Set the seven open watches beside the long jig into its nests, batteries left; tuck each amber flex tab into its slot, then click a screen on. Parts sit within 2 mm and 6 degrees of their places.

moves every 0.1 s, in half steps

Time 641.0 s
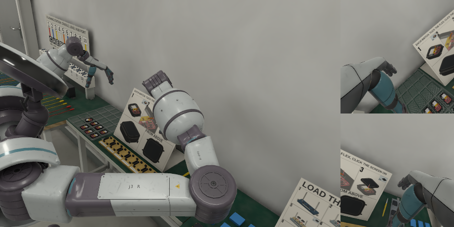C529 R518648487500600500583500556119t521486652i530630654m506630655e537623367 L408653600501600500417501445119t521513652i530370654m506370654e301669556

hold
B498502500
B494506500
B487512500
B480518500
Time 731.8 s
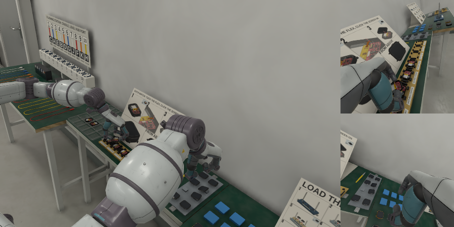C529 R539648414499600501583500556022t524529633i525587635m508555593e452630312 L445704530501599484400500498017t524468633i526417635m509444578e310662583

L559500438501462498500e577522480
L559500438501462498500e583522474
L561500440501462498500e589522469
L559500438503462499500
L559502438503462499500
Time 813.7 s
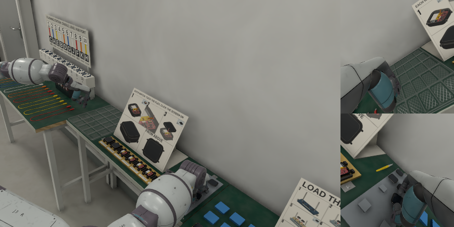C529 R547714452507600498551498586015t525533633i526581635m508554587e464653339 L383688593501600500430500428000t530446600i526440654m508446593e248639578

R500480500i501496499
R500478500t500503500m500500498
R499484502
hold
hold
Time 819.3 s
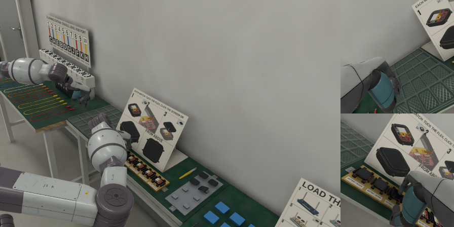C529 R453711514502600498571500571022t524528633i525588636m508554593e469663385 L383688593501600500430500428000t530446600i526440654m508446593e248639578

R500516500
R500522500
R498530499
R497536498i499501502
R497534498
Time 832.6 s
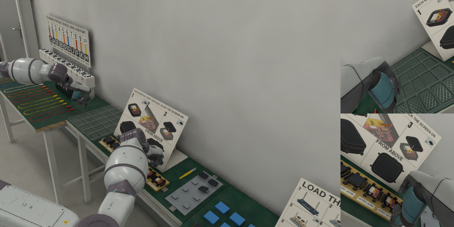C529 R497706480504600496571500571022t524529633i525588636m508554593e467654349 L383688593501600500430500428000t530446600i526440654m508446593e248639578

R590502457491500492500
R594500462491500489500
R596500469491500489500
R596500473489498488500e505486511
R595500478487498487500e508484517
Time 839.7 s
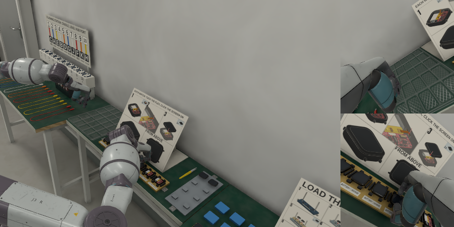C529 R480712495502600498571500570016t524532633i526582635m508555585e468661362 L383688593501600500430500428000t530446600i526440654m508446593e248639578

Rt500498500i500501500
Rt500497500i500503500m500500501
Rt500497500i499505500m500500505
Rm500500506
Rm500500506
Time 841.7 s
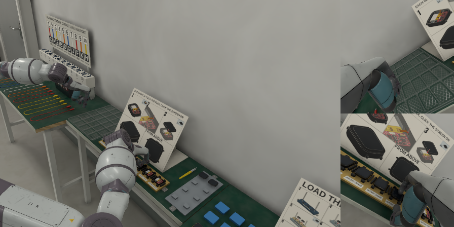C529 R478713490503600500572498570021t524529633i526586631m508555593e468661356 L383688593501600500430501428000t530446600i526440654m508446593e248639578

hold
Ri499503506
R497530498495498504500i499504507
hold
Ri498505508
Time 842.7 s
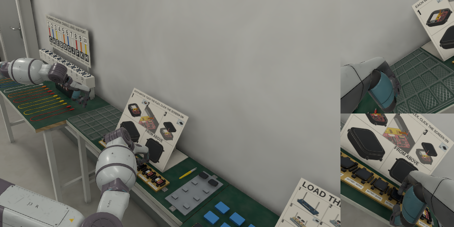C529 R477711490502600499571499570021t524529633i525586638m508555593e468661356 L383688593501600500430501428000t530446600i526440654m508446593e248639578

R508486496e503484502
R513476487i499506501e503476492
R534474465i500500498
R554482445i501496496
R579492445i501495496
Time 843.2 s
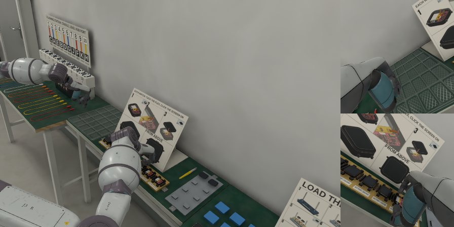C529 R487706482502600498571500570024t524528633i524590637m508555593e467656350 L383688593501600500430500428000t530446600i526440654m508446593e248639578

R595500460e494484467
R603502481498500499500e501486491
R607500496i500499499e505492511
R608500506e508496527
R609500511499500497500e511496537
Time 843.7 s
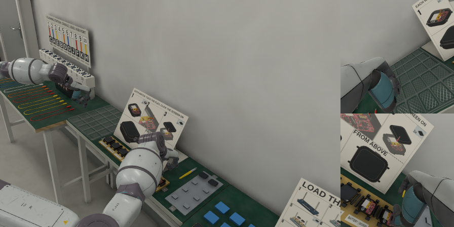C529 R515706479502600496571501571022t524529633i525587635m508555593e467653349 L383688593501600500430501428000t530446600i526440654m508446593e248639578

R606502514e513496545
R608502516499500497500
R608498516
R605502516499500494500
R597504513
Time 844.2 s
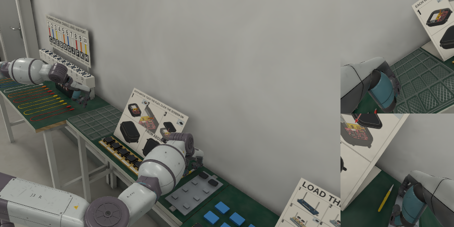C529 R541706482503600495570501571022t524529633i525587635m508555593e470653363 L383688593501600500430500428000t530446600i526440654m508446593e248639578

R583508510
R562514506e505498539
R539516503499500497500
R520510499
hold
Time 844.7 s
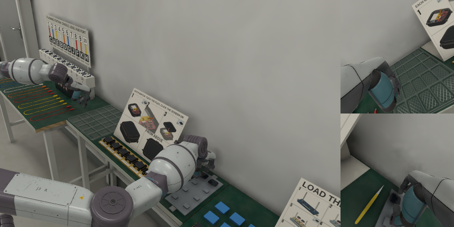C529 R556709484504600495570501571022t524529633i525587635m508555593e471653373 L383688593501600500430500428000t530446600i526440654m508446593e248639578

hold
hold
R507516507501500498500
R514532512502500497500
R510532510
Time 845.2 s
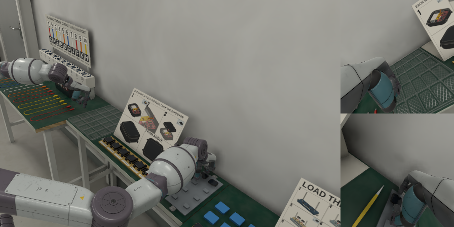C529 R558712485505600496570499571022t524529633i525587635m508555593e471655375 L383688593501600500430500428000t530446600i526440654m508446593e248639578

R505518503
R500506500
R498502499
hold
Rt500501500i500498500
Rt500505500i501495500
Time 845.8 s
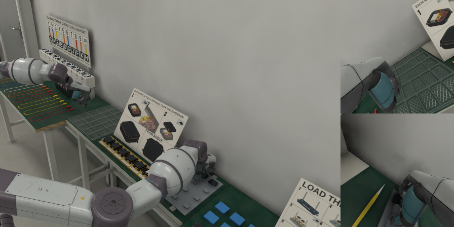C529 R558715485506600496570499571022t524529633i525587635m508555593e471656375 L383688593501600500430500428000t530446600i526440654m508446593e248639578

hold
Ri501495500
Rt500498500i499500500
Rt500499499i500498499m500500499
Rt500501499i500498499m500500496
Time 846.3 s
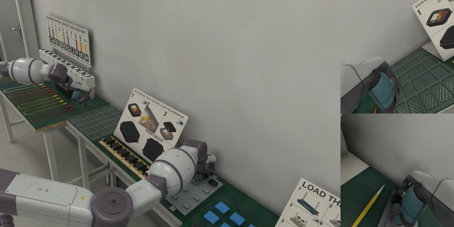C529 R558714485506600496570499571017t524531633i526583635m508555593e471656375 L383688593501600500430500428000t530446600i526440654m508446593e248639578

Rt500503499i500496499
Rm500500496
R500494500m500500496
R502488501m500500496
R502480501
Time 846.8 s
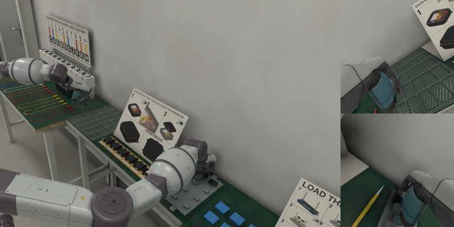C529 R558713485506600496571499571015t524533633i526582635m508555586e471656375 L383688593501600500430500428000t530446600i526440654m508446593e248639578

R500478500m500500498
R500484500
hold
hold
hold
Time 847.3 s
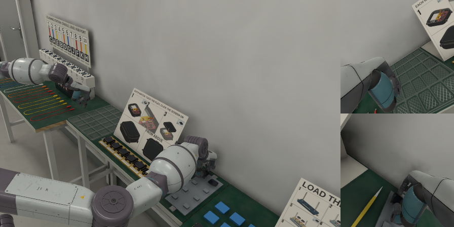C529 R558710485506600496570499571015t524533633i526582635m509555584e471655375 L383688593501600500430500428000t530446600i526440654m508446593e248639578

R488486497
R471474492
R449476487e498488453
R429488480e494492438
R412496476e491498431
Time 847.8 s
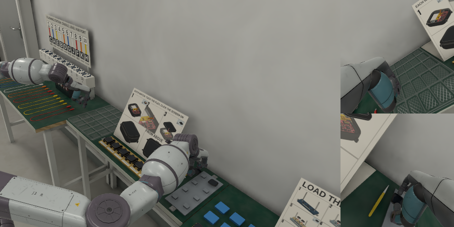C529 R548706483507600496571498571015t524533633i526582635m509555584e471653365 L383688593501600500430500428000t530446600i526440654m508446593e248639578

R403500475e488500429
R399502475e486502432
R398500476e486500439
R397500481e488498451
R396500490499500504500
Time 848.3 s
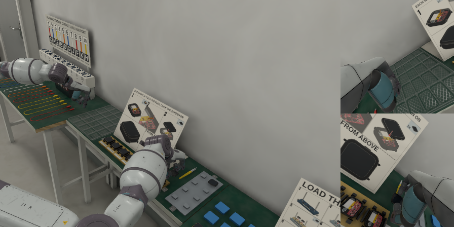C529 R518705476507600496571498571015t524533633i526582635m509555584e467653348 L383688593501600500430500428000t530446600i526440654m508446593e248639578

R397502505501500506500
R404504520501500506500
R415506532500500507500
R431508538500500507500e506506526
R450516527
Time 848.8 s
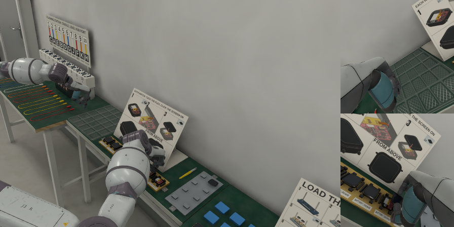C529 R495707482503600498571500571015t524533633i526582635m509555584e467655348 L383688593501600500430500428000t530446600i526440654m508446593e248639578

R466518511501500503500
R482512502
R494504501
hold
hold
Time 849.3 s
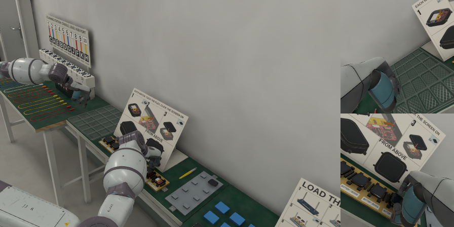C529 R492709483502600498571500571015t524533633i526582635m509555584e467657349 L383688593501600500430500428000t530446600i526440654m508446593e248639578

R500506500
R500512500
R500516500
R500512500
Rt500501500i500499500
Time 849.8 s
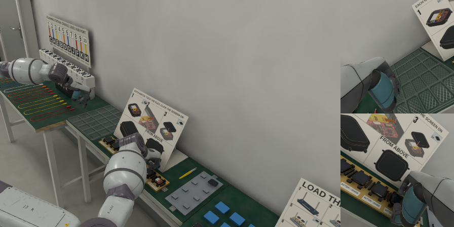C529 R492712483502600498571500571015t524533633i526582635m509555584e467658349 L383688593501600500430500428000t530446600i526440654m508446593e248639578

R500502500t500499500i500501500
hold
Rt500498500i500502500
Rt500498500
Rt500496500i499504500m500500502
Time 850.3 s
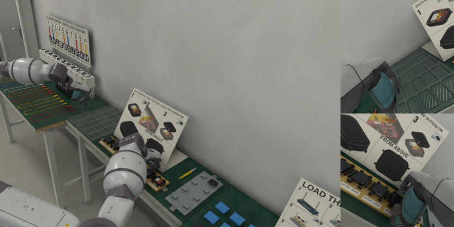C529 R492712483502600498571500571018t524531633i526584635m509555584e467658349 L383688593501600500430500428000t530446600i526440654m508446593e248639578

Rt500498500i499504500m500500505
Rm500500506
Rm500500506
R500498500
R500490500
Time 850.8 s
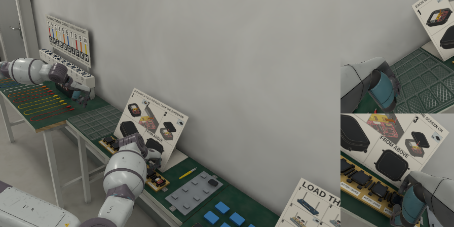C529 R492712483502600498571500571021t524529633i525587635m508555592e467658349 L383688593501600500430500428000t530446600i526440654m508446593e248639578

R499484497m500500501
R493488488
R488494482
R486500478
R487504479
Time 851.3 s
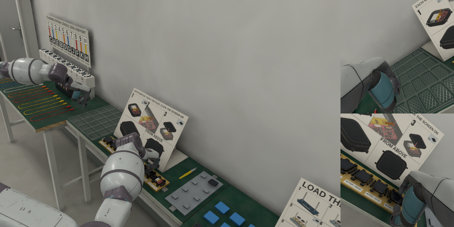C529 R490710479502600498571500571021t524529633i525587635m508554592e466657346 L383688593501600500430500428000t530446600i526440654m508446593e248639578

R493508486
R498512496
R500518500e501500503
R500522500
R498528499
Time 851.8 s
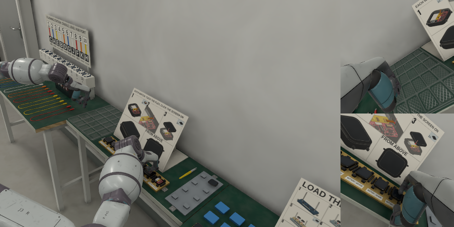C529 R489712478502600499571499571021t524529633i525586633m508554592e465657344 L383688593501600500430500428000t530446600i526440654m508446593e248639578

R498534499
R497534498i499502503
Ri499503505
Ri499504506
Ri498504507
R497528498
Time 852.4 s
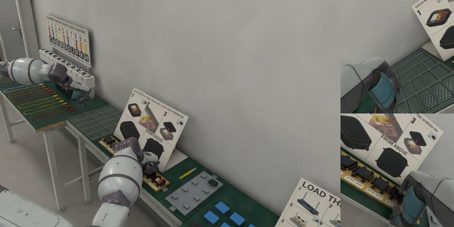C529 R490713478503600500571497570021t524529633i526586631m508554592e465658343 L383688593501600500430501428000t530446600i526440654m508446593e248639578

R498520499i498505508
R500510500i498506508
R500504500i498507507
R502498501
R507486500i498508504
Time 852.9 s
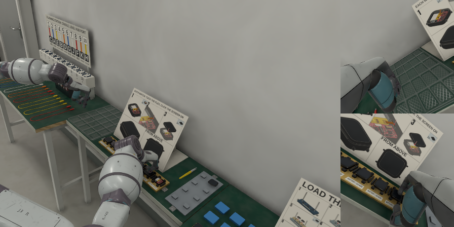C529 R489711478503600499571499571021t524529633i525586637m508554592e465657344 L383688593501600500430501428000t530446600i526440654m508446593e248639578

R517476500
R543474498497500501500i500500498e507476505
R568480496i501496496
R589490493498500499500i501495496
R599498493
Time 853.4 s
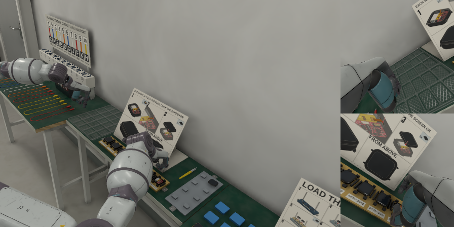C529 R503706477502600497571501571022t524529633i525589636m508554592e466654346 L383688593501600500430501428000t530446600i526440654m508446593e248639578

R602500492
R602500492499498497500
R602498492e507494522
R602498492499500497500e510490528
R602500492499500497500e509494533
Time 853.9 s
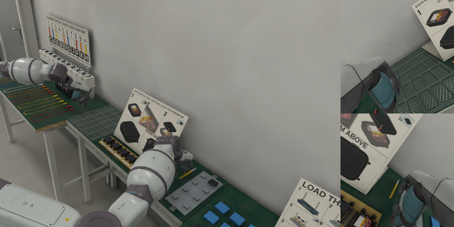C529 R531706475502600496570501571022t524529633i525588636m508554592e468652352 L383688593501600500430500428000t530446600i526440654m508446593e248639578

R602502492e508498537
R602500492499500497500e510498543
R599502490e509498547
R589504493501500496500e507500546
R575508496
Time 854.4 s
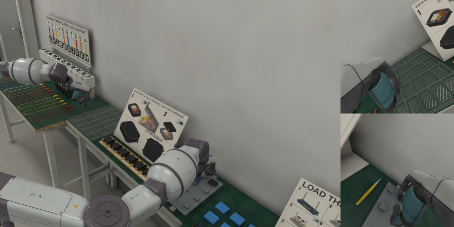C529 R555706473503600495570501572022t524529633i525588636m508554592e471652364 L383688593501600500430500428000t530446600i526440654m508446593e248639578

R554514496499500497500
R538516497
R520510499499500497500
hold
hold
